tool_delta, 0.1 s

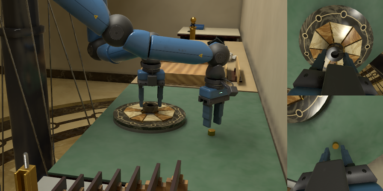R 232 438 1070, 0 100 0, 82 0 58, 38. L 30 424 1212, 0 100 0, -100 0 -9, 57. Base. Camera 487, 0 31 95, 100 -1 0

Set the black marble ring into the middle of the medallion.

R500500500 L501502500500500500489 B500500500
